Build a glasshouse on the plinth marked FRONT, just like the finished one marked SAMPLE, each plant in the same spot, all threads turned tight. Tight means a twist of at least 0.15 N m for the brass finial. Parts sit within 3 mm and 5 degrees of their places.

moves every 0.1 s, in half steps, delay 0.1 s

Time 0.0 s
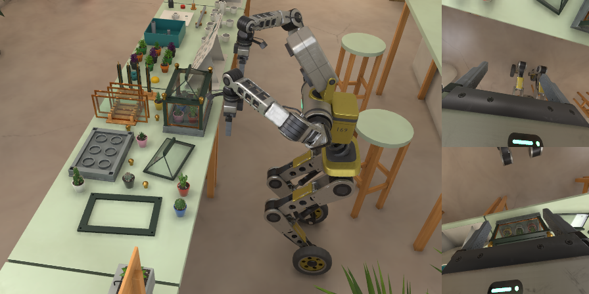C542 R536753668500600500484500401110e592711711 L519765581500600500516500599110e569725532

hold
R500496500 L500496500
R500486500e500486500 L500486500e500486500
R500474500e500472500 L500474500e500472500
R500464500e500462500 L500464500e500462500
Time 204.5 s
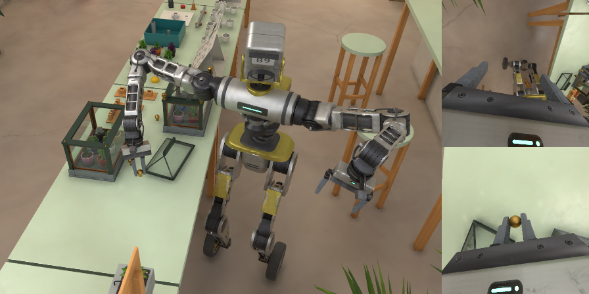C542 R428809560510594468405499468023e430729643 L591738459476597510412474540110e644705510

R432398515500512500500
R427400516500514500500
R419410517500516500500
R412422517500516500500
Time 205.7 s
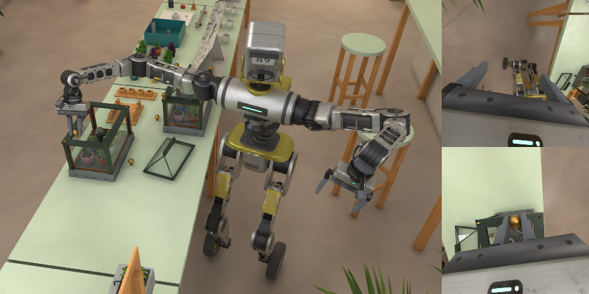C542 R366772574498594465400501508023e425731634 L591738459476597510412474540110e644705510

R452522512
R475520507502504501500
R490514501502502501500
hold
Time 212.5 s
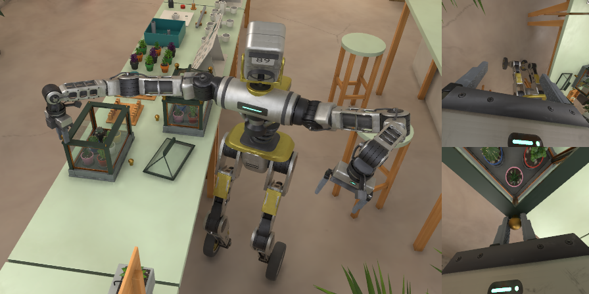C542 R355783578500600500574500433023e419737609 L591738459476597510412474540110e644705510

R500500500
hold
hold
hold
R500500500500456500500
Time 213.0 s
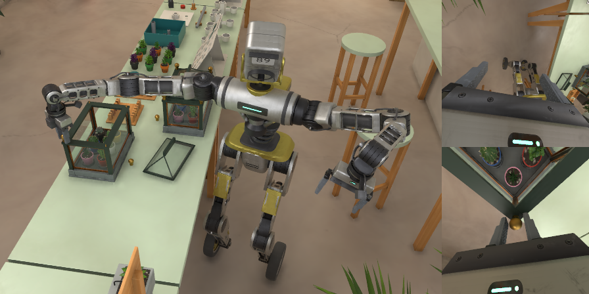C542 R354783578500600500573500432033e419737609 L591738459476597510412474540110e644705510

R500500500500412500500
R500500500500396500500
R500500500500394500500
R500500500499394502500
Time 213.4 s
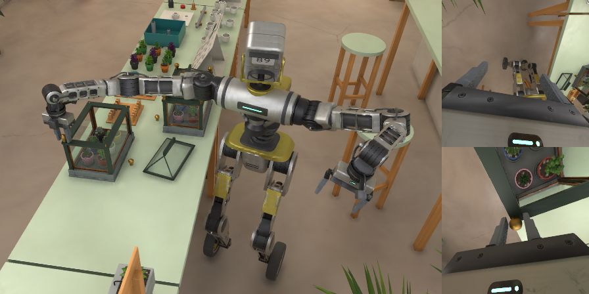C542 R355783578500600500597500478033e419737609 L591738459476597510412474540110e644705510

R500500500499394502500
R500500500502396501500
R501500498502396501500
R500500500500394500500
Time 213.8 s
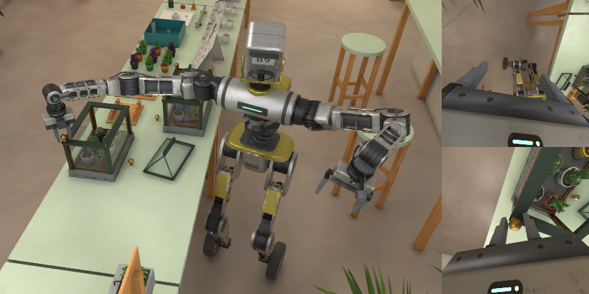C542 R355783578500600500584500554033e419737610 L591738459476597510412474540110e644705510

R499500502500394500500
R500500500500394500500
R500500500500394500500
R500500500500394500500
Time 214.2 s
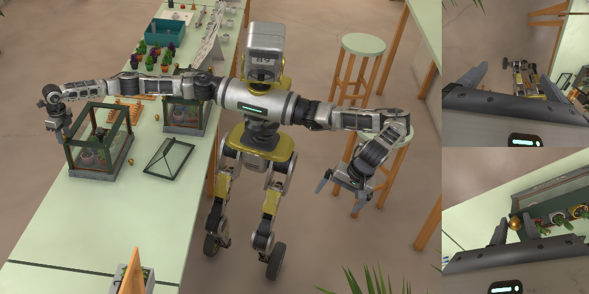C542 R355783578500600500520500598033e419737610 L591738459476597510412474540110e644705510

R500500500500394500500
R500500500500396500500
R500500500500396500500
R500500500500394500500
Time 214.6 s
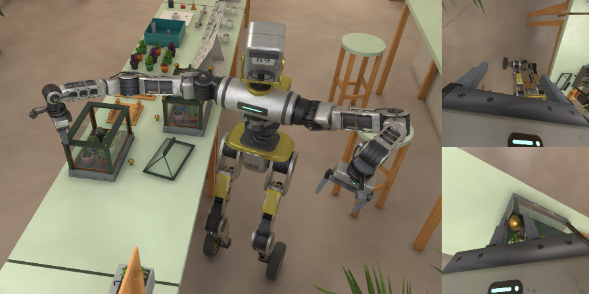C542 R355783578500600500443500583033e419737610 L591738459476597510412474540110e644705510

R500500500500394500500
R500500500500394500500
R498500499500394500500
R498500499500396500500
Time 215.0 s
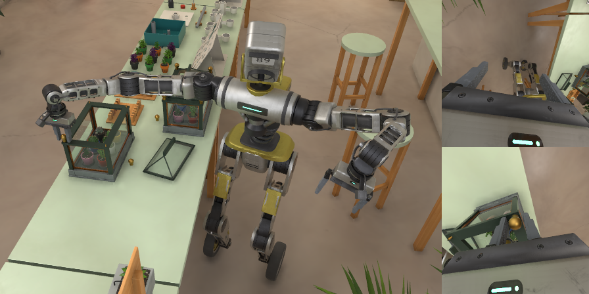C542 R355783578500600500401500517033e419737610 L591738459476597510412474540110e644705510

R500500500500396500500
R502500501500394500500
R500500500500394500500
R500500500500394500500
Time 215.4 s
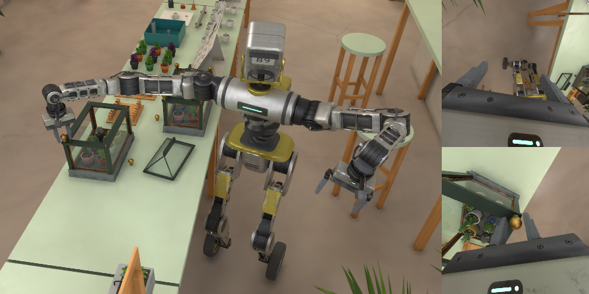C542 R355783578500600500419500441033e419736610 L591738459476597510412474540110e644705510

R500500500500394500500
R500500500500396500500
R500500500500402500500
R501500498500438500500
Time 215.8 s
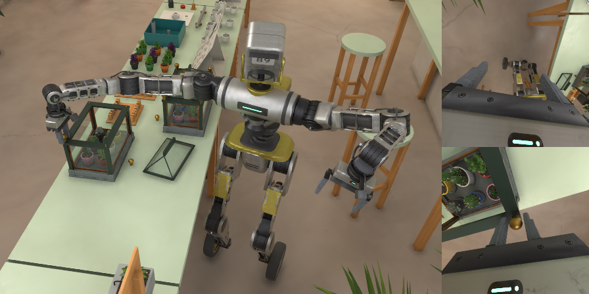C542 R355783578500600500485500401033e419736610 L591738459476597510412474540110e644705510

hold
hold
R499500502500500500482
hold
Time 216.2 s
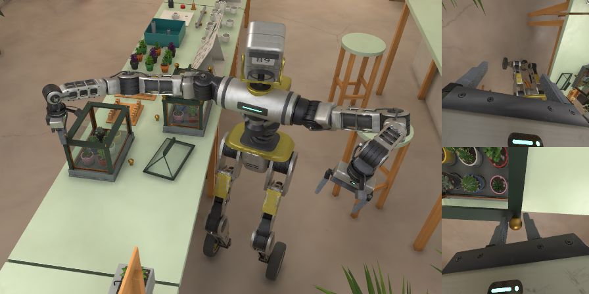C542 R355783578500600500513500401033e419736610 L591738459476597510412474540110e644705510

R500500500
hold
hold
R500500500500500500490
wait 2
R500500500500544500500
R500500500500590500500
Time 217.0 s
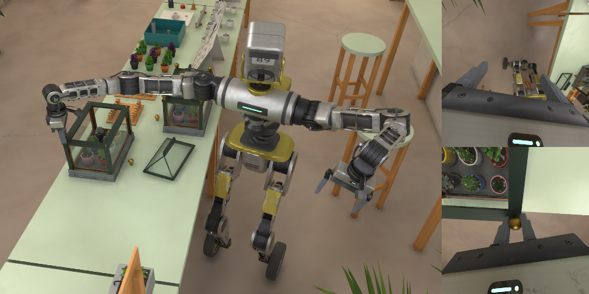C542 R355783578500600500513500401023e419736610 L591738459476597510412474540110e644705510

R500500500500604500500e499496502
R500500500500604500500
R500500500500606500500
R500500500500606500500
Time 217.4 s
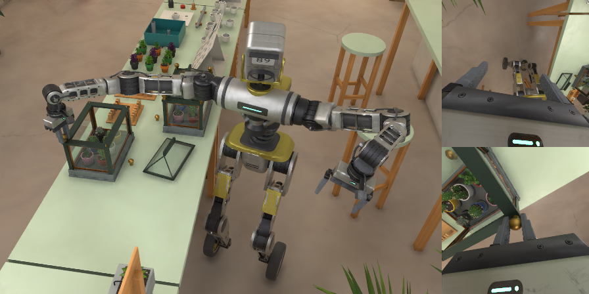C542 R355783578500600500444500417023e419736610 L591738459476597510412474540110e644705510

R500500500500606500500
R500500500500606500500
R500500500500606500500
R500500500500606500500
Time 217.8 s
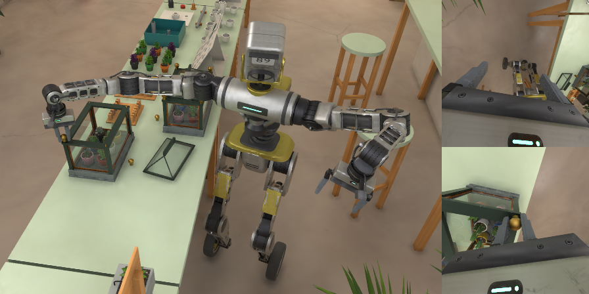C542 R355783578500600500402500482023e419736610 L591738459476597510412474539110e644705510

R500500500500606500500
R500500500500604500500
R500500500500604500500
R500500500500606500500
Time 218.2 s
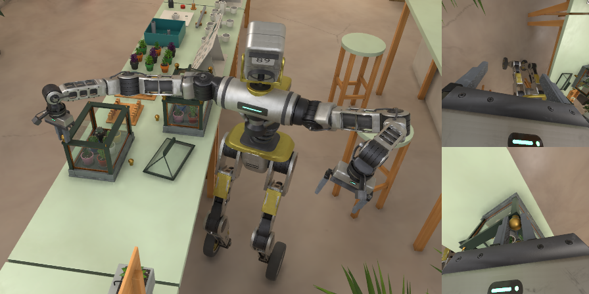C542 R355783578500600500419500558023e419736610 L591738459476597510412474540110e644705510

R500500500500606500500
R499500502500606500500
R499500502500606500500
R500498500502606501500
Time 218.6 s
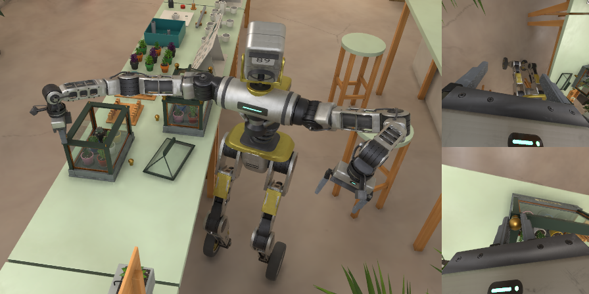C542 R355783578500600499485501599023e419737610 L591738459476597510412474540110e644705510

R500498500502606501500
R500498500500606500500
R502498501500606500500
R500498500500604500500
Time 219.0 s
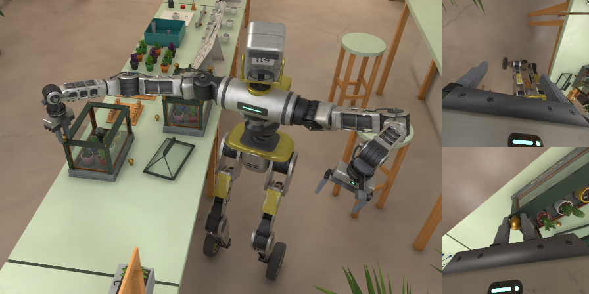C542 R354783578500600500561500580023e419737610 L591738459476597510412474540110e644705510

R500498500500604500500
R500498500500606500500e499492502
R500498500500606500500
R500498500498606499500
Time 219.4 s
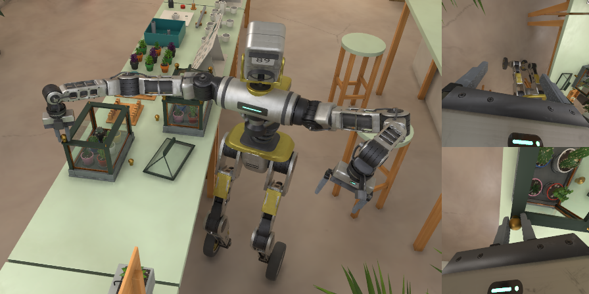C542 R355783578500600500599500513023e419737610 L591738459476597510412474540110e644705510

R500498500500606500500
R500498500500598500500
R500498500500562500500
R500498500500522500510
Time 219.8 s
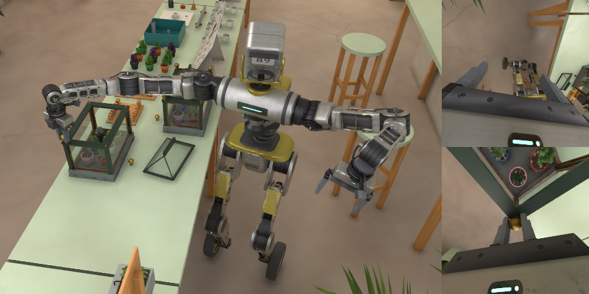C542 R355783578500600500579500439023e419737609 L591738459476597510412474540110e644705510

hold
hold
hold
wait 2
R500500500500454500500
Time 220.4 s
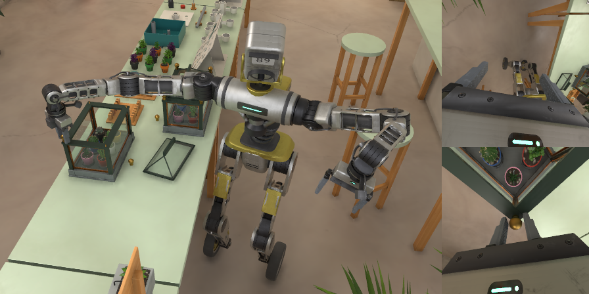C542 R354783578500600500573500432033e419737609 L591738459476597510412474540110e644705510

R500500500500408500500
R500500500500392500500
R500500500500392500500
R500500500500392500500
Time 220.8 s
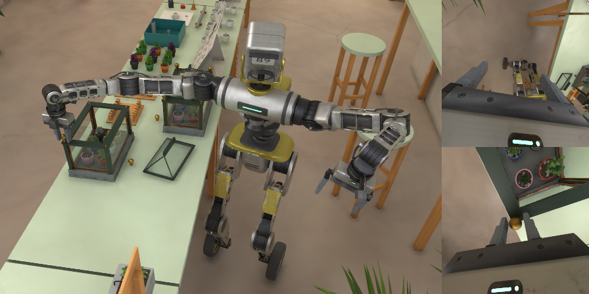C542 R355783578500600500598500480033e419737609 L591738459476597510412474540110e644705510

R500500500500392500500
R500500500500392500500
R500500500500392500500
R500500500499390502500
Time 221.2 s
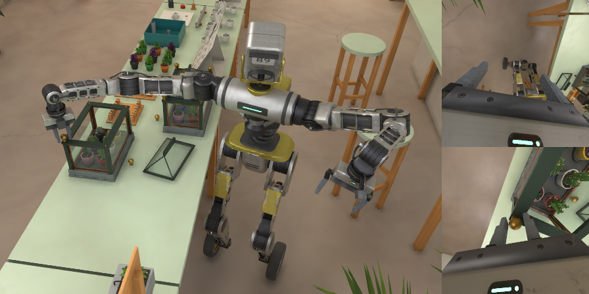C542 R355783578500600500582500557033e419736609 L591738459476597510412474540110e644705510

R500500500499390502500
R499500502500392500500
R500500500500392500500
R500500500500392500500
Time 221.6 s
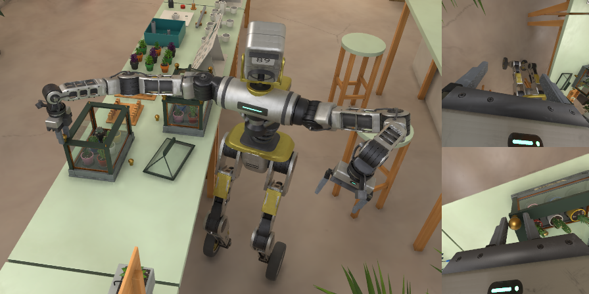C542 R354783578500600500513500599033e419736610 L591738459476597510412474540110e644705510

R500500500500392500500
R501500498500390500500
R500500500500390500500
R499500502500392500500
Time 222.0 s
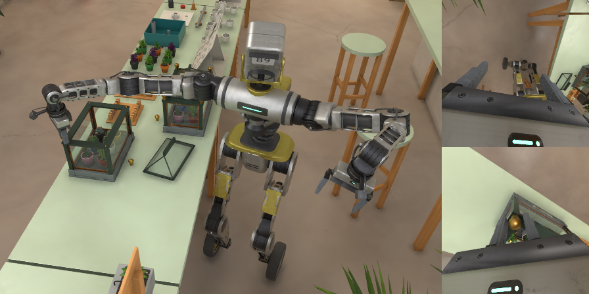C542 R355783578500600500436500577033e419736610 L591738459476597510412474540110e644705510

R500500500500392500500
R501500498499392502500
R500500500499392502500
R499500502500392500500
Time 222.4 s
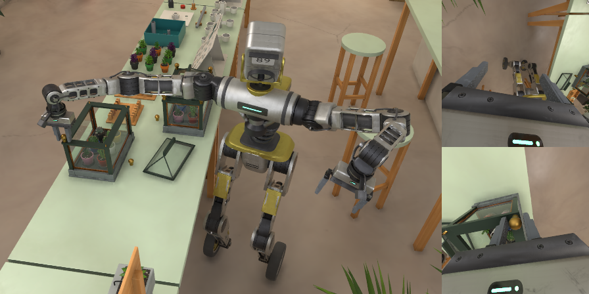C542 R355783578500600500400500506033e419736610 L591738459476597510412474540110e644705510

R499500502501392498500
R500500500500390500500
R501500498500390500500
R500500500502392501500
